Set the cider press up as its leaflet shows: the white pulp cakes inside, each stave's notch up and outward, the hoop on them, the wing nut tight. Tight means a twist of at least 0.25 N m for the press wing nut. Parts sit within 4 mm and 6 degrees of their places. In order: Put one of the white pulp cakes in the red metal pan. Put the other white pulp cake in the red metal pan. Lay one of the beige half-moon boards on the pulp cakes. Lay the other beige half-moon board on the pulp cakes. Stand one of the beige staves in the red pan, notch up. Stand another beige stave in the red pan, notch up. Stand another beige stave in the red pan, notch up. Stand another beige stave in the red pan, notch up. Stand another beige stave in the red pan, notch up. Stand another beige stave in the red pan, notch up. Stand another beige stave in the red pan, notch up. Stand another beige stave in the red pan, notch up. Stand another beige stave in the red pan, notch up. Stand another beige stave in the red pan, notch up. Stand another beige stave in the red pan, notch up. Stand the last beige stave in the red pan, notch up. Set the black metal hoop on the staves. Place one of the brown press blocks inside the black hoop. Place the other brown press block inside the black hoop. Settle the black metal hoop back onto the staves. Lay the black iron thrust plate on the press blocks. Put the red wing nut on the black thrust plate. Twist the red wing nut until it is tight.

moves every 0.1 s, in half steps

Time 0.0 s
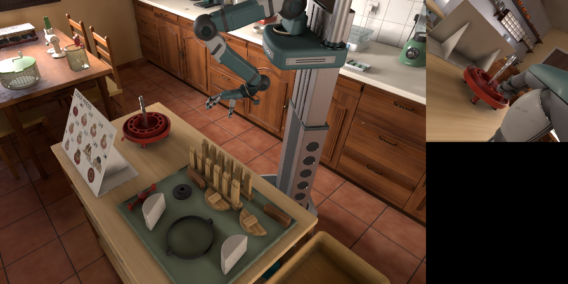C539 R506688539453588494412452497096t515488623i521606624m504606625e493592543

hold
R490492498499500497500
R476482494499500493500
R452464485497498488500
R425446477495498482500
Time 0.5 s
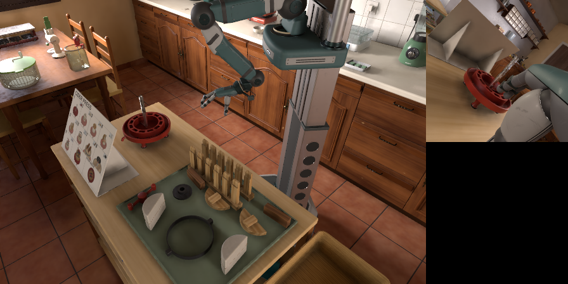C539 R498682537459591492409459497096t515488623i521606624m504606625e492580541

R410432471495498478500
R404424466494500473500
R401422462493502473500
R399420461493502473500
R401422458493504473500
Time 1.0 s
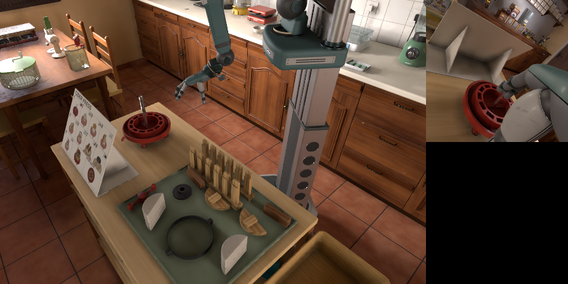C539 R472662527482597486402481499096t515488623i521606624m504606625e502532538

R401422456491506472500
R402422454490508474500
R403422452490510474500
R404424450490512474500
R405424447490516474500
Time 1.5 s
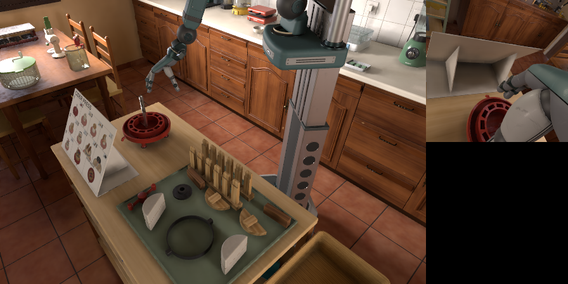C539 R446641513504597477401507510096t515488623i521606624m504606625e516513536

R406424445487520475500
R409426444487524475500
R410426442486528476500
R411426440486534478500
R413426439483542479500
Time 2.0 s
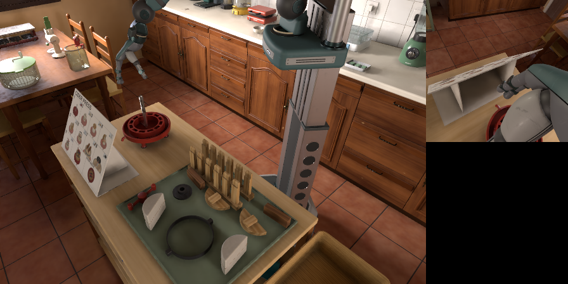C539 R421620496518590461411532534096t515488623i521606624m504606625e513518532

R415426436482548481500
R419428435481552483500
R425434438481554485500
R440446447483548488500
R460460462488536492500
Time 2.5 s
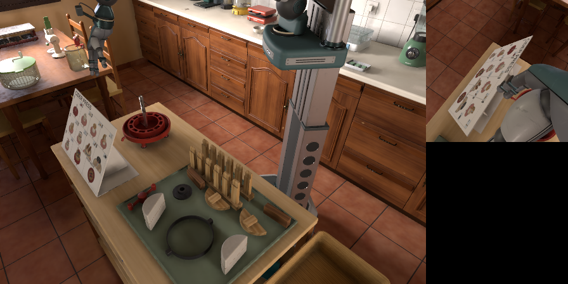C539 R402603480508580441441551562096t515488623i521606624m504606625e502538524

R479476479492520499500
R493490492
R499496497
R499500497500500500500
hold
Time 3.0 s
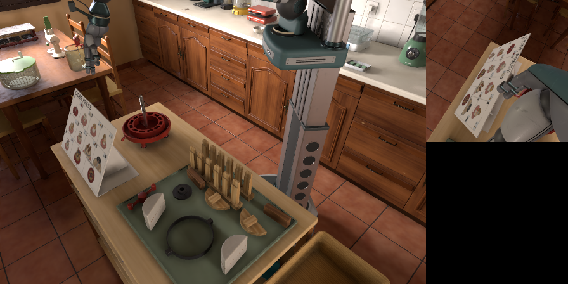C539 R400601478504579439445553564096t515488623i521606624m504606625e500544523

hold
R503500499
R510504483501492503500
R516510459503480503500
R530518428506468505500
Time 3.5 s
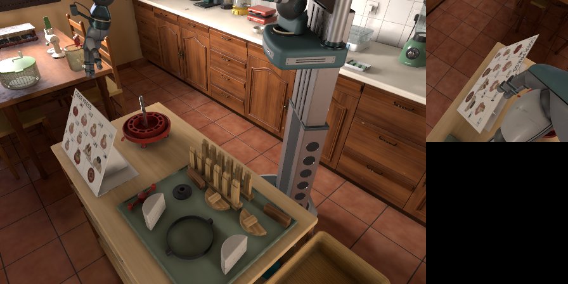C539 R402602472509580441437551559096t515488623i521606624m504606625e501543521

R545526400507456508500
R556530385508450512500
R564530382506450511500
R570530382505452513500
R574532384505454513500
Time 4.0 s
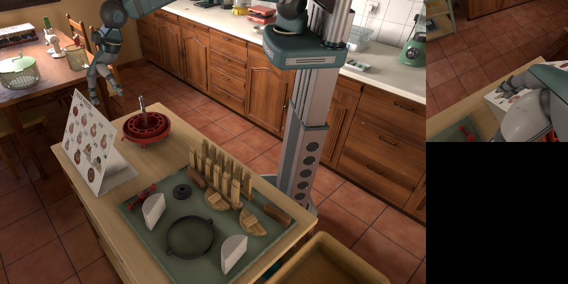C539 R420611441525585454412540527096t515488623i521606624m504606625e507543508

R579532386503456512500
R585532389502458514500
R589530393500460515500
R594530397500462515500
R599532402499462513500
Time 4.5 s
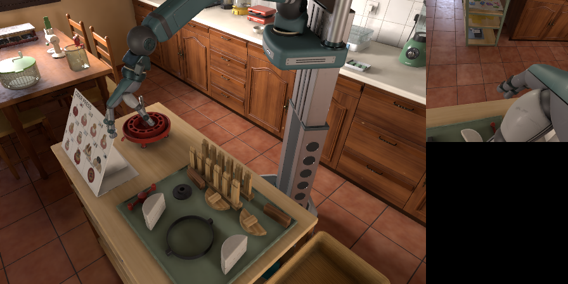C539 R444620413529590467404527490096t515488623i521606624m504606625e517542496

R603534406499464513500
R606532409496466514500
R609532413496466514500
R613532419494468513500
R616532422494470513500
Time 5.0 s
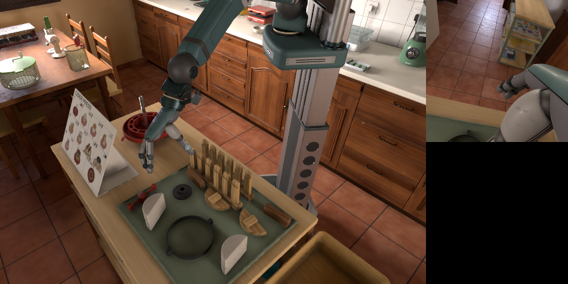C539 R473629389527592473410514459096t515488623i521606624m504606625e529541485

R620532429492470512500
R622532434492470512500
R619530439493472510500
R611528447493476510500
R587522462492482507500
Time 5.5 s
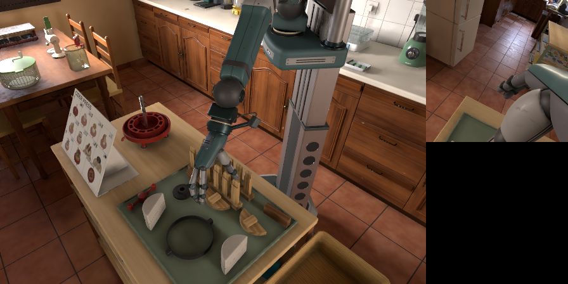C539 R503638373524594474423502436096t515488623i521606624m504606625e542543477

R559514476496488505500
R529506489
hold
hold
R502500501500500500500
hold
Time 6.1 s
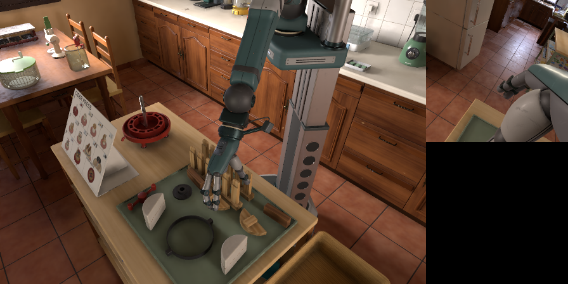C539 R509639371524594474425500434096t515488623i521606624m504606625e545544475

R500506500e500506500
R500516500e500516500
R500528500e500528500
R500538500e500538500
R500546500e500544500
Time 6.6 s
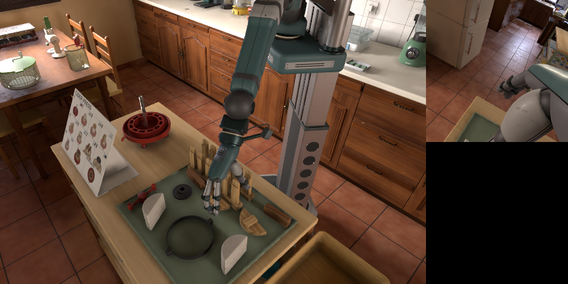C539 R509645371524594474425500433096t515488623i521606624m504606625e545550475

R500548500e498546499
R499544502e500542500
R499540502e500540500
R500538500e500540500
R500540500e500540500
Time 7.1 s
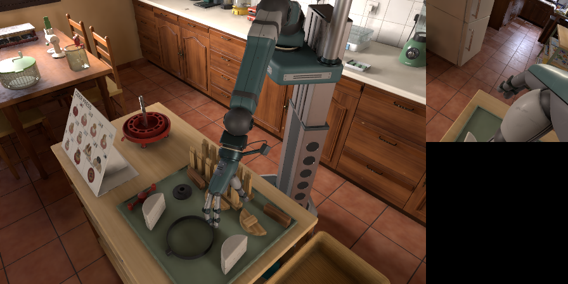C539 R509657371524594474425500433096t515488623i521606624m504606625e545561475

R500538500e500538500
R500534500e500536500
R500534500e500536500
R499534502e500534500
R499532502e500534500
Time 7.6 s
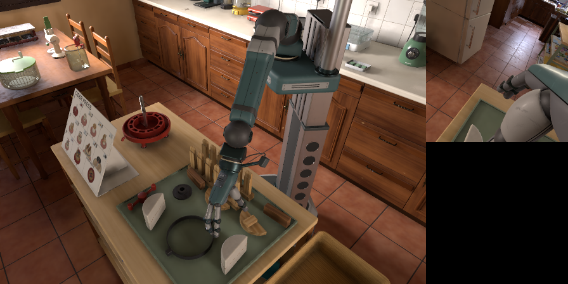C539 R509668371524594474425500433096t515488623i521606624m504606625e545572475

R500536500e500538500
R502540501e500540500
R500538500e500538500
R500536500e500536500
R499534502e500536500
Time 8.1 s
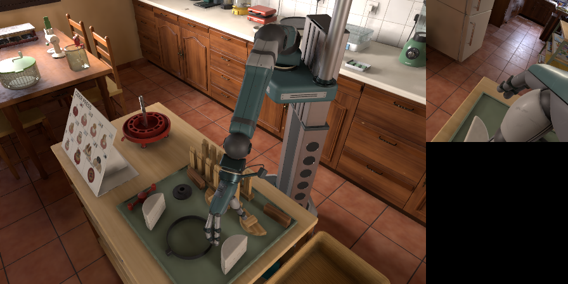C539 R509678371524594474425500433096t515488623i521606624m504606625e545582475

R500534500e501536503
R500528500e501532503
R500516500e501520503
hold
hold
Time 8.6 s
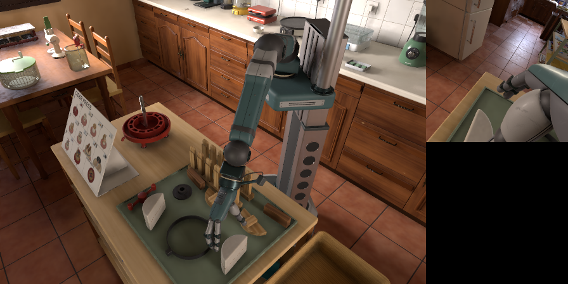C539 R509684371524594474425500434096t515488623i521606624m504606625e545589475

hold
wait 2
Ri500501500
Rt500496499i500506498m500503499
Rt499488494i500514492m500510494
Rt499481489i500520487m500516490
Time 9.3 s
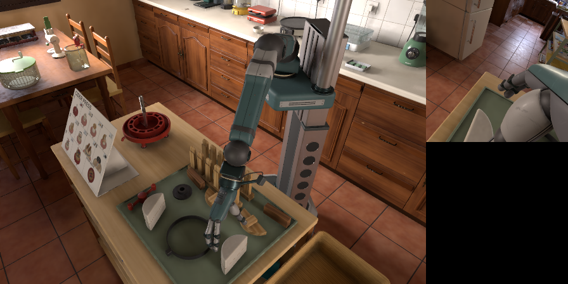C539 R509684371524594474425500434096t515483621i521611622m504610624e545589475

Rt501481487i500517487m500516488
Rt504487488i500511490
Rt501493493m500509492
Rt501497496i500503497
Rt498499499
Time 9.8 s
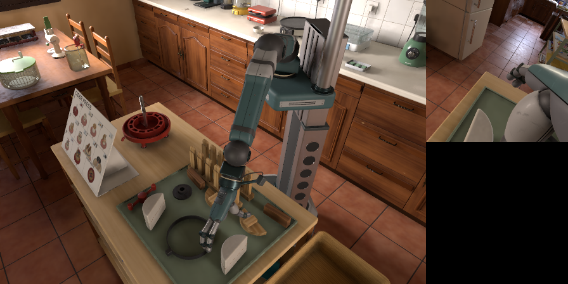C539 R509684371524594474425500434096t516464607i521629607m504629609e545589475

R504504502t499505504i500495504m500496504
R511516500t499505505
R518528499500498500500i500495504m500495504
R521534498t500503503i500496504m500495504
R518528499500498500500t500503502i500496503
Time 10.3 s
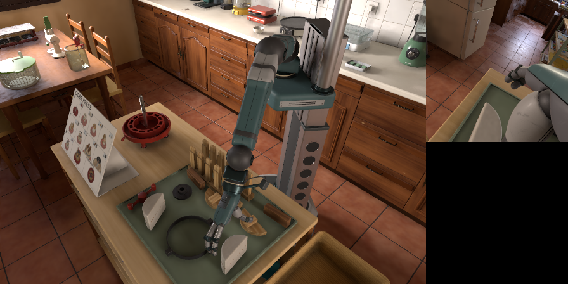C539 R512689371524593474426500433096t515469611i521624612m504624614e546591474

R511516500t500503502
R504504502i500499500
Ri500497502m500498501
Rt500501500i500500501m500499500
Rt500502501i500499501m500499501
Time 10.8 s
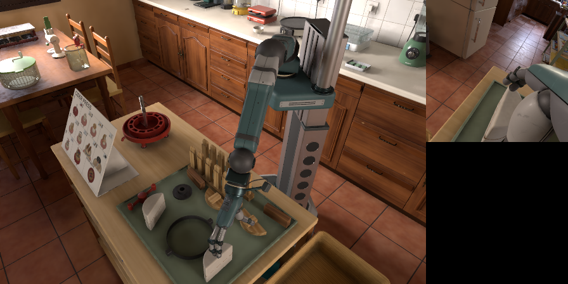C539 R513691371525593474427500432096t515472614i521620615m504621616e546592473

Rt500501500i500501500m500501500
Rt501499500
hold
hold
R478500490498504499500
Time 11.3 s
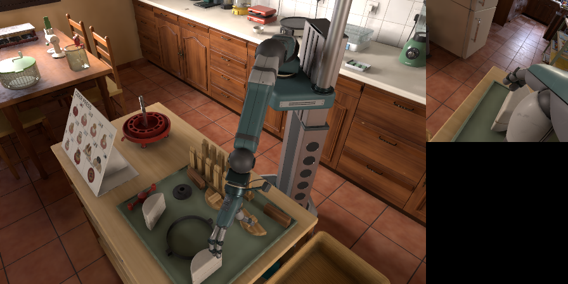C539 R513691371525593474427500432096t515473614i521621615m504621616e546592473

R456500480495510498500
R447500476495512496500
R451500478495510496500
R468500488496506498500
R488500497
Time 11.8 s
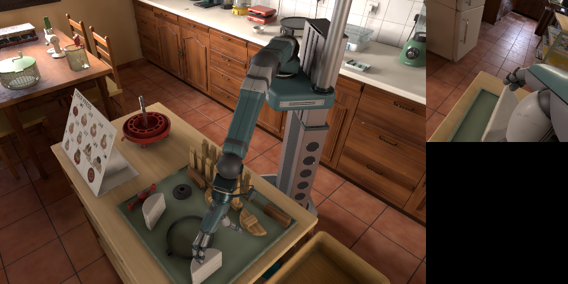C539 R502691365525592469421500439096t515472614i521621615m504621616e542601473

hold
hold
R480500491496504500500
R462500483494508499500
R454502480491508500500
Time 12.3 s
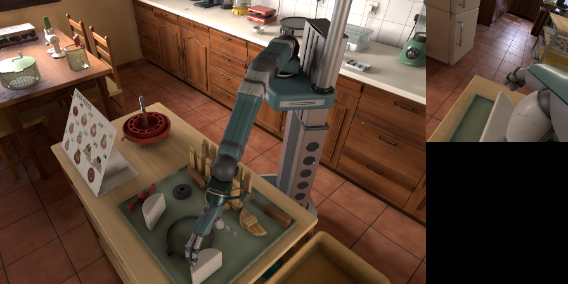C539 R497691363524591465419499442096t515472614i521621615m504621616e540606473

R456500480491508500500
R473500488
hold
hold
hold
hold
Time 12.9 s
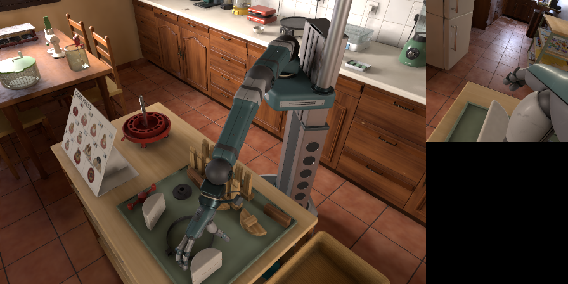C539 R492691360522590462417497444096t515472614i521621615m504621616e538613473

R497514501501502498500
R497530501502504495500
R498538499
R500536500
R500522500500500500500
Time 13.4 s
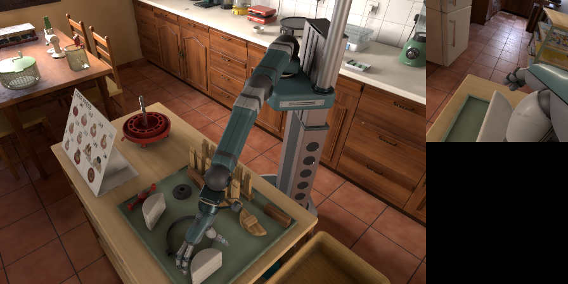C539 R492699360524590463416500445096t515472614i521621615m504621616e538622473

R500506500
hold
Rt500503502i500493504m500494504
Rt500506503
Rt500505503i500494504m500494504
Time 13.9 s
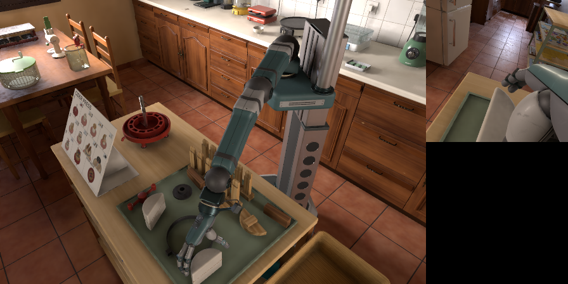C539 R492699360524590463416500445096t515475616i521616618m504617619e538624473

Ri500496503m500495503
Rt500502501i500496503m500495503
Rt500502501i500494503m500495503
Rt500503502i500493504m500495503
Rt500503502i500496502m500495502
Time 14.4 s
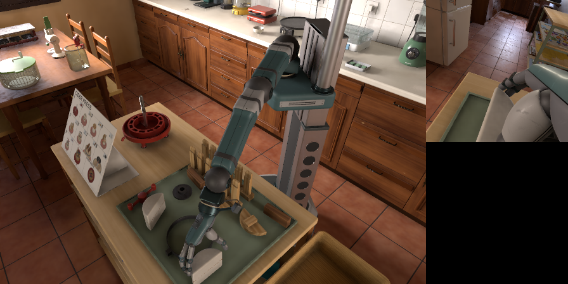C539 R491699360524590462416500445096t515480619i521610622m504610624e538624473

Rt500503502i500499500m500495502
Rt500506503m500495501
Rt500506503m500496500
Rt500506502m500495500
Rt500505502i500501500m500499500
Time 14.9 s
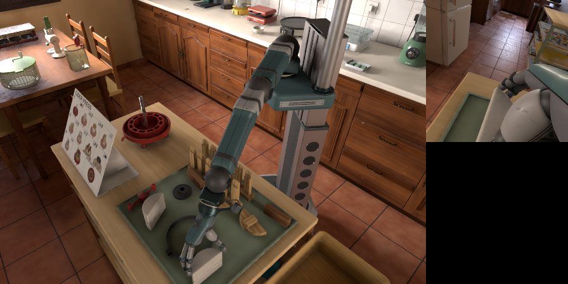C539 R491699360524590463416500445096t515486622i521609622m504603625e538624473

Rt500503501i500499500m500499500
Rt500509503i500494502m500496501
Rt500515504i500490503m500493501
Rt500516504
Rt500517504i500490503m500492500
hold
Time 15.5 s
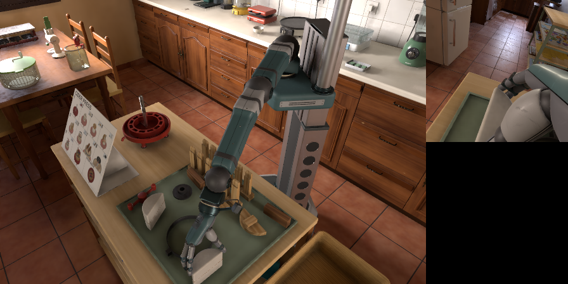C539 R492699360524590463416500445096t515488623i521608623m504602625e538624473

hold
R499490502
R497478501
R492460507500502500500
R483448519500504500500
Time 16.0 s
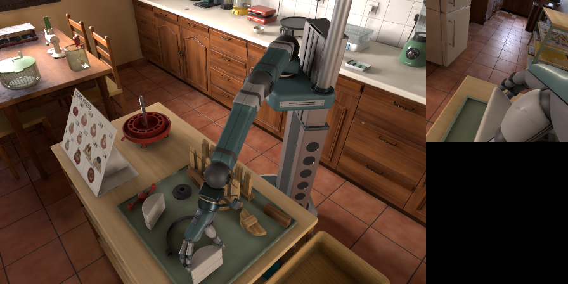C539 R491694361524590462416500446096t515489623i521608623m504602625e538618473

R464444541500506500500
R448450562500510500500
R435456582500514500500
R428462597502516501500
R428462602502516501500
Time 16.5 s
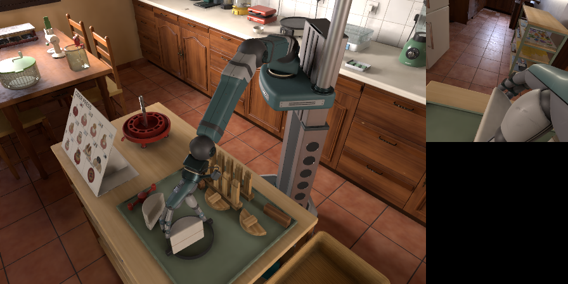C539 R475682381519589459410499456096t515489623i521608623m504602625e532594480

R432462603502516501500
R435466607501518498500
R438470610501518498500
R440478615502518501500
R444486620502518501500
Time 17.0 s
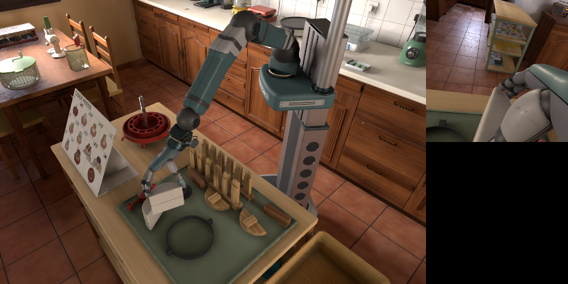C539 R458675411512589457404499472096t515489623i521608623m504602625e526576494

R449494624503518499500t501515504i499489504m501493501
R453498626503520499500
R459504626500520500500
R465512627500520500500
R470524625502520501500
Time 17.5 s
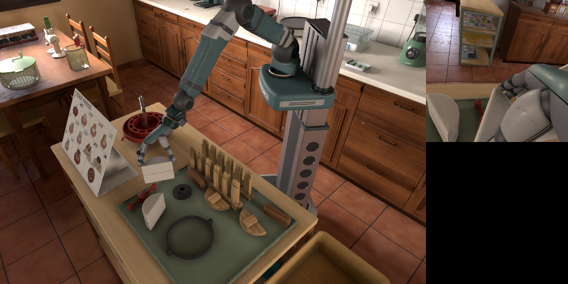C539 R447676444504589455400500491096t515489623i521608623m504601626e522566508

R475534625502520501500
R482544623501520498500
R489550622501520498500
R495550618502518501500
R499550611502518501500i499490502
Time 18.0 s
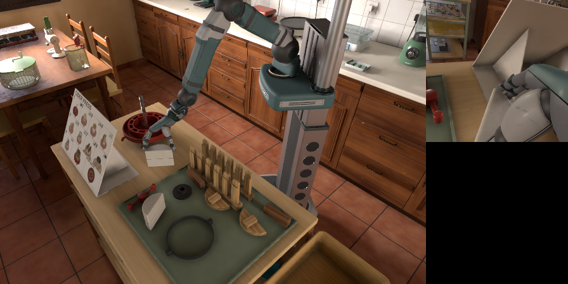C539 R444689476496589455400500509096t515488623i521608623m504601626e515567518

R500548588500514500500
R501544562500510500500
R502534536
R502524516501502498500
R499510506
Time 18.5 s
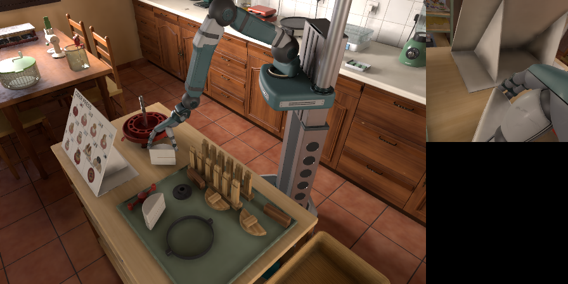C539 R444699488493590456401500516096t515488623i521607623m504601626e509572522

R498502504500500500500
hold
hold
R500502500506494501500t501514503i499492502
R502506501511490500500t501511503i499493502m501495500
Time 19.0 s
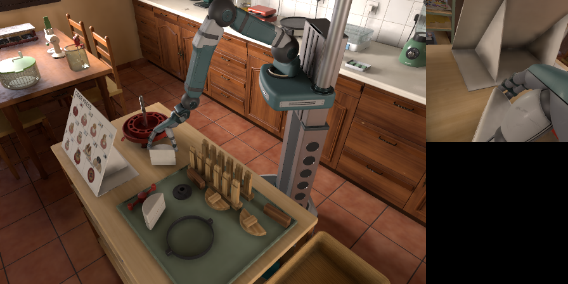C539 R444700488494591459401499513096t515489623i520607623m504601626e509573522

R501506503510490502500t501509502i500494502
R501506503505494502500t501508502i500495502m501496500
R503504503490508502500t500508502i500496502
R505502504474524504500t500507502
R506502507462532507500t500506502
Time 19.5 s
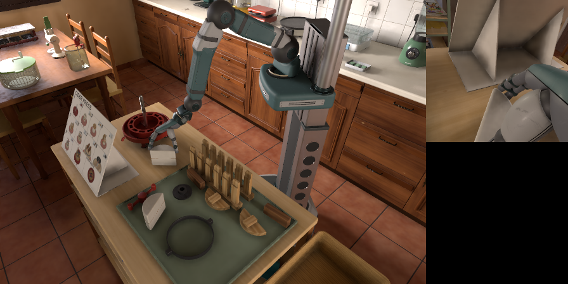C539 R444701488488586451402498521096t515488623i521607623m504601626e508574522

R506504507457534509500i499497501m500497500
R504506506455530513500
R506508505455526517500t501506502
R506508505457522518500i500498500
R505508504460516517500
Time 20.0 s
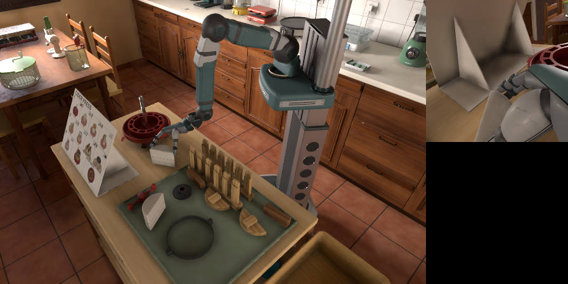C539 R444701489463557426411500545096t515489623i520606624m504602625e502585521

R504506502472510514500i501498501m500495501
R502504501486504507500
R500500500501500498500i500499501
R498498499510496493500
R499498497509496495500
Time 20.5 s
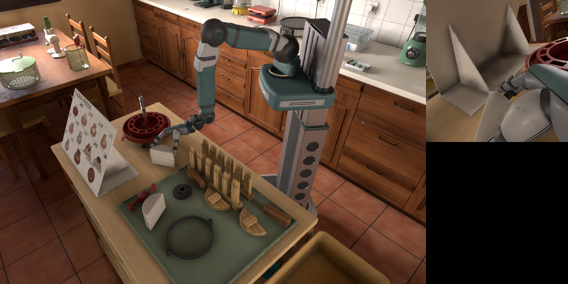C539 R445701489460552425412500547096t515490624i520606624m504601626e501589520

R501500498
hold
hold
Rt500509502i500497501m500493500
Rt500515503i500493502m500491500
hold
Rt500516503i501492502m500490500
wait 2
R499500497503500497500i500493502
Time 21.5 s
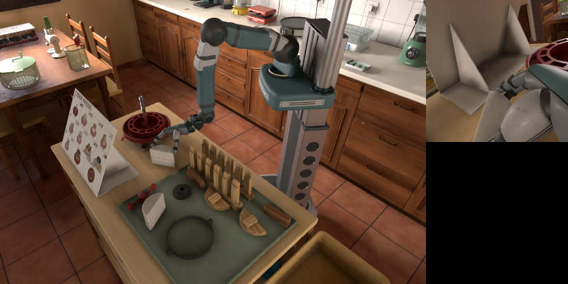C539 R445701489461553425411500546096t515491624i521604625m505600625e501589521

R497498497504498495500
hold
R497500497t500512503i500495502m499493501
R499502497501500498500t500504501i500498500m500498500
Rt500499500i500501500m500501500
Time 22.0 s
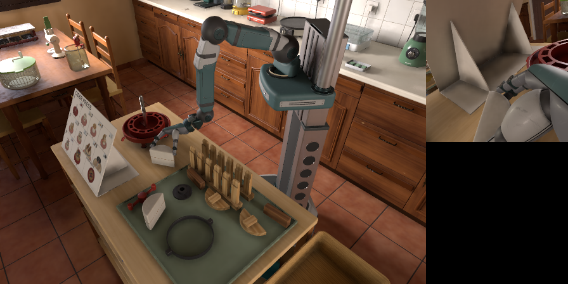C539 R444701489462555426411500546096t515490624i521604624m505601625e502587521

Rt500498499i500503499m500504500
Rt501496498i500505498m500505500
Rt501487494i500516491m500515494
Rt505482489i500514492m500517491
Rt500487492i500510492m500514491
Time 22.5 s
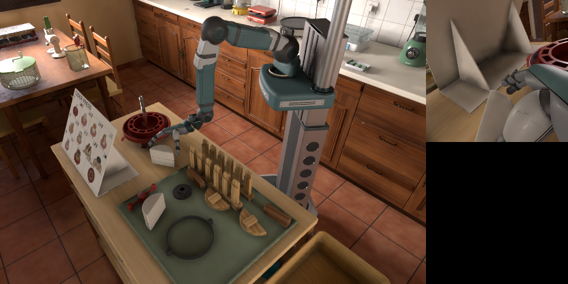C539 R444702489463556426411501546096t518474616i521619617m505617619e502587521

Rt498495496i500503497
hold
R500496500t499501500
R500482500
R500468500
